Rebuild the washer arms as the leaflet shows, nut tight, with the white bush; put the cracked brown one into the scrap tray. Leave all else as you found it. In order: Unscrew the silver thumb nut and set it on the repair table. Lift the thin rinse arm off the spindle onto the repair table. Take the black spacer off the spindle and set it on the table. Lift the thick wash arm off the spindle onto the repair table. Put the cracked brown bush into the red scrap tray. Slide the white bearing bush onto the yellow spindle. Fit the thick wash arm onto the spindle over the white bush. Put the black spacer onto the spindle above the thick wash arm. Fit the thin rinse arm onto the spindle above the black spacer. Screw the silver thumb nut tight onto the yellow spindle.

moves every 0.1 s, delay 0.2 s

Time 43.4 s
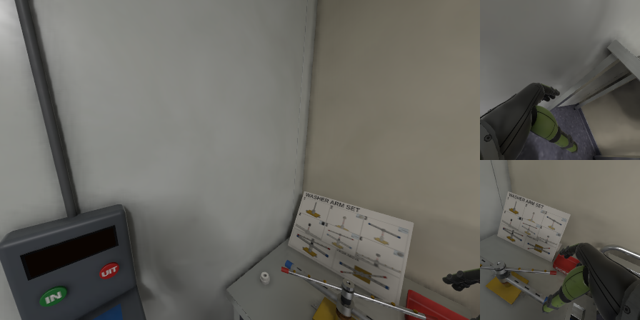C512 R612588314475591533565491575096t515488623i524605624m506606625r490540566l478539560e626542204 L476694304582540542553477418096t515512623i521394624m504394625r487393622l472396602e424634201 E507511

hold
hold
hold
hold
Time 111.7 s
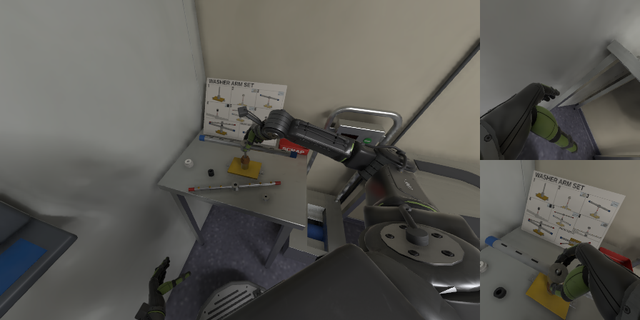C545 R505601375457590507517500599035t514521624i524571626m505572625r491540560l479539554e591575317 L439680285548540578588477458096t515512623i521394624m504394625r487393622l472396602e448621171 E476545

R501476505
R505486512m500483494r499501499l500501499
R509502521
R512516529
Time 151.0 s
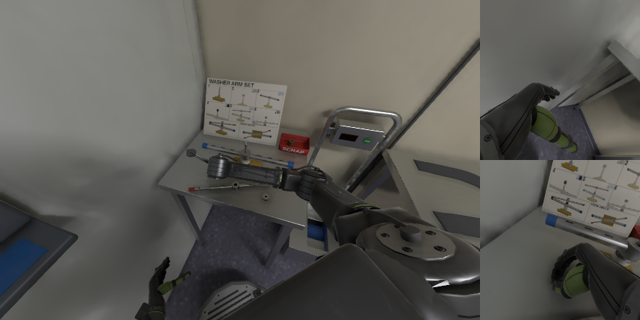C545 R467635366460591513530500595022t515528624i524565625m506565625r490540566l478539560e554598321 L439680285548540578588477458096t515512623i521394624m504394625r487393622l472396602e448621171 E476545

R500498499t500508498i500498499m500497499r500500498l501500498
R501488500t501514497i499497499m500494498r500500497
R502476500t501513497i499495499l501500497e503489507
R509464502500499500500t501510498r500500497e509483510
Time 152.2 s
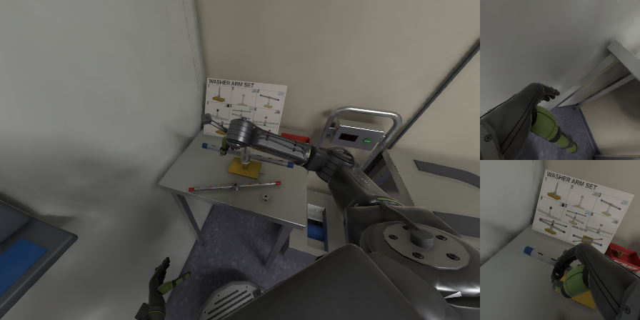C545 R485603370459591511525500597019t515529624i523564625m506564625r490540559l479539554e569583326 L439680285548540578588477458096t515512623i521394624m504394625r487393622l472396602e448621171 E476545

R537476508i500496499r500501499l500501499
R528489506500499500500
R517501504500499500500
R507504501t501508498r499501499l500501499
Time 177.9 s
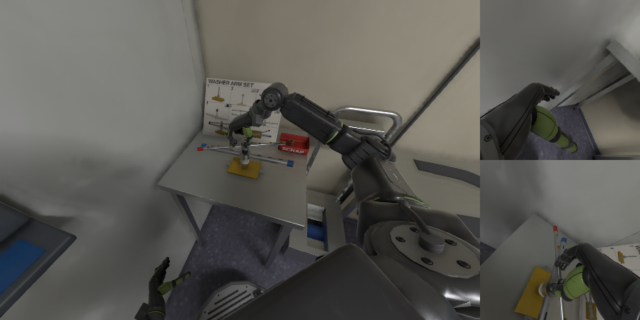C545 R500597368500600501407500538032t515523624i523570626m506570625r490540566l478539559e583572324 L438680285548540578588477458096t515512623i521394624m504394625r487393622l472396602e448621171 E476545

R516500535
R517500537t499499500m498492498
R513500524m499493498
Ri499493499m500498500
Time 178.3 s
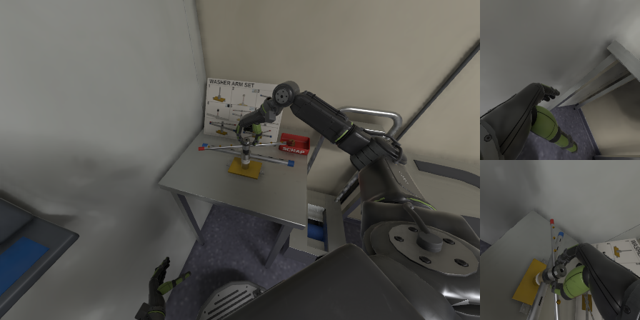C545 R508597376500600500407500537036t516524624i525575626m507575626r490540566l478539559e586571323 L439680285548539578588477458096t515512623i521394624m504394625r487393622l472396602e448621172 E476545

Ri500498499m501500500
R499498498i500500499
R496498500i500501500m500501500
R484499505
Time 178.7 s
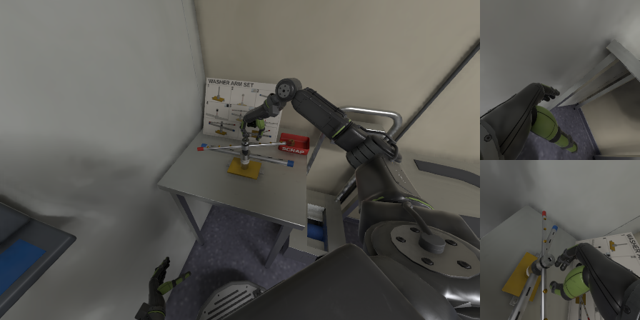C545 R511597381500600500408500538030t515524624i524569625m506569625r490540566l478539559e583571323 L438680285548540578588477458096t515512623i521394624m504394625r487393622l472396602e448621171 E476545

R473499507
R474499492
R481499474
R485499464
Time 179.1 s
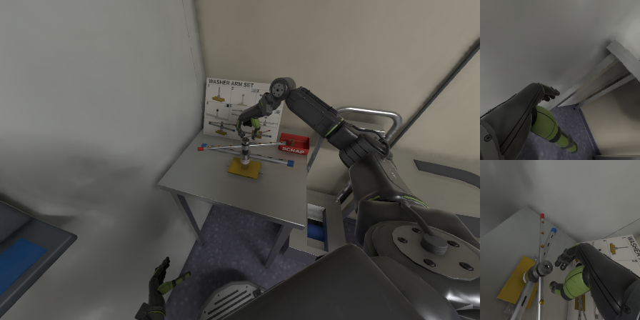C545 R506597383500600500408500538031t515524624i524570625m506570625r490540566l478539559e578571326 L439680285548540578588477458096t515512623i521394624m504394625r487393622l472396602e448621171 E476545

R487499461
R500499466t513510500
R519499482
R525500506t501502500
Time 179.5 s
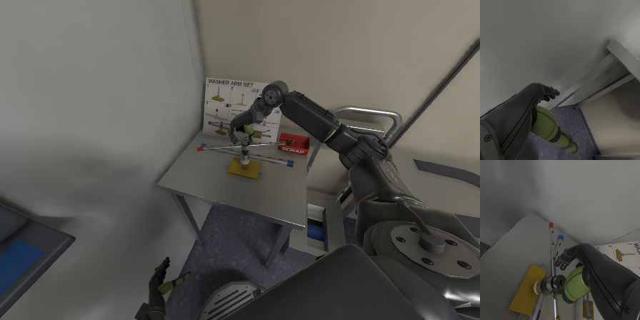C545 R499597371500600500407500538037t511518625i524570625m506570625r490540566l478539559e580572324 L438680285548540578588477458096t515512623i521394624m504394625r487393622l472396602e447621170 E476545

R521500525e503494500
R516500535
R515500538m498492498
R499500530t499500500m499493498
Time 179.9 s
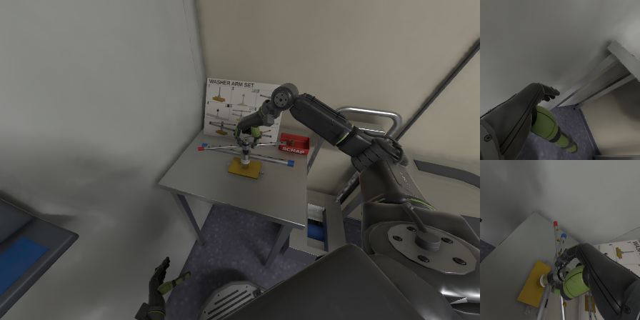C545 R507597372500600500407500537034t516524624i524570625m508577627r490540566l478539559e587571322 L439680285548539578588477458096t515512623i521394624m504394625r487393622l472396602e448621172 E476545

R480499516i499494499m500498500
R474499493i500499500m500500501
R479499473
R484498463m500501500
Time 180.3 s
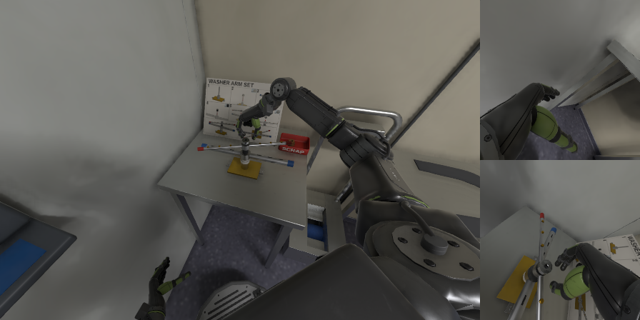C545 R506598383500600500407500538030t515524624i524570625m506569625r490540566l478539559e578571326 L438680285548540578588477458096t515512623i521394624m504394625r487393622l472396602e447621171 E476545

R487498461t507501500
R500498467t513509500
R519499482
R525499506t501502500
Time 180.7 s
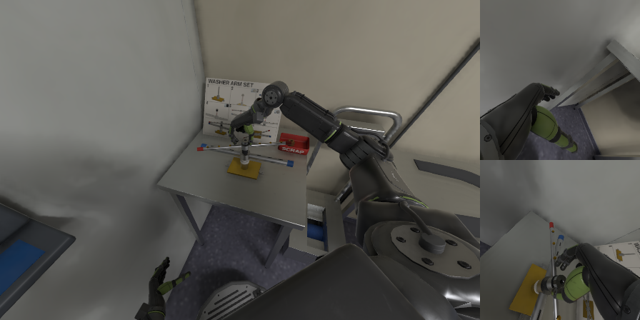C545 R499598371500600500407500538036t511518625i524570626m506570625r490540566l478539559e580572324 L438680285548540578588477458096t515512623i521394624m504394625r487393622l472396602e447621171 E476545

R520500525
R516500536t498500500
R515500538m499492498
R499500530i498494499m500493498
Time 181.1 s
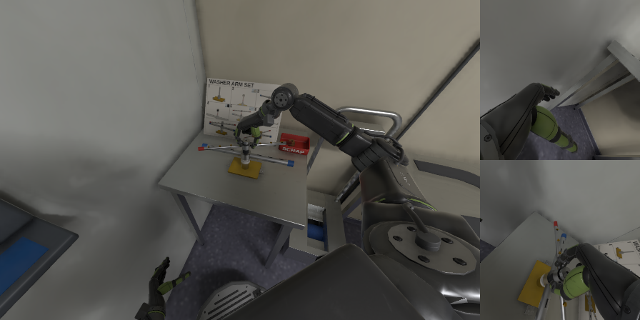C545 R507597372500600500407500537034t516524624i524570626m508577627r490540566l478539559e587572322 L439680285548539578588477458096t515512623i521394624m504394625r487393622l472396602e448621172 E476545

R479500516i499494499m500498500
R474499492m500500501
R479498473i501500500e504500498
R484498463i500501500m500501500
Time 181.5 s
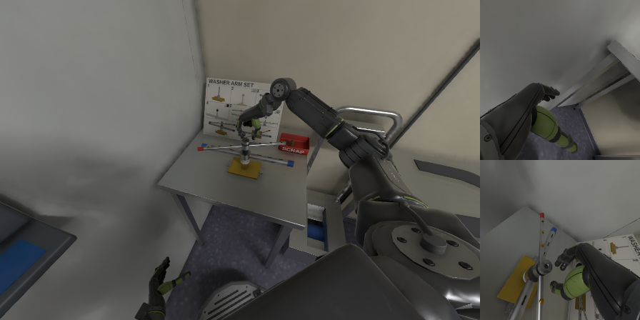C545 R506598383500600500407500538030t515524624i524570625m506569625r490540566l478539559e578571326 L438680285548540578588477458096t515512623i521394624m504394625r487393622l472396602e447621171 E476545

R487499461t507501500
R500499467t513509500
R519499483t506507500
R525499506t501502500
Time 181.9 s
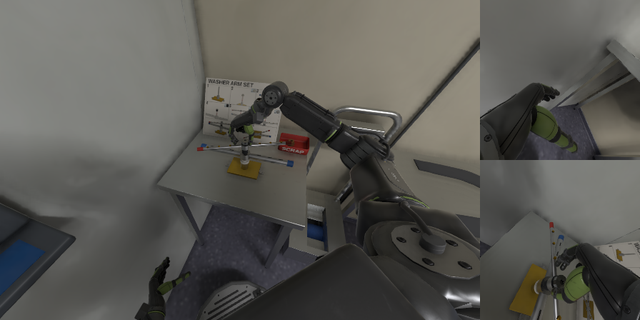C545 R499598371500600500407500538036t511518625i524570625m506570625r490540566l478539559e581572324 L438680285548540578588477458096t515512623i521394624m504394625r487393622l472396602e447621171 E476545

R520499525t499500500
R516500535t498499500
R515500538m498492498
R499500530i498494499m499492498
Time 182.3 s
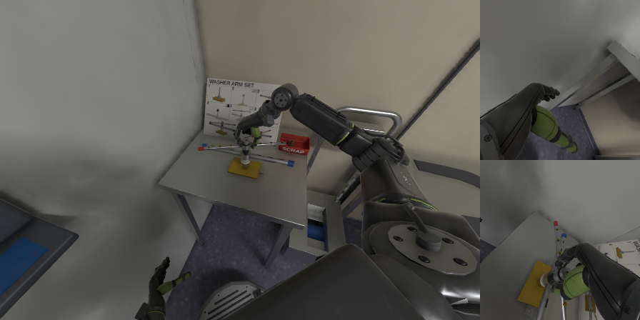C545 R507597372500600500407500537034t516524624i524570625m508577627r490540566l478539559e587571322 L439680285548539578588477458096t515512623i521394624m504394625r487393622l472396602e448621172 E476545

R479499516i499493499m500498500
R474499493i500498500
R479499473m500501500
R484499463i500501500m500501500
